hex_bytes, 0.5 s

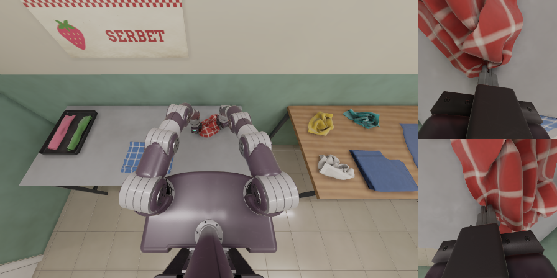R 96 912 581, -3 100 7, -48 -8 87, 3. L -94 912 540, 0 100 4, -5 4 -100, 3. Base. Head 0 62. Camera 1726, 0 88 47, 100 0 0

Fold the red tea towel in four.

8057245B87ED78B950F167C785D5AA8358017EEFFE800800800800800
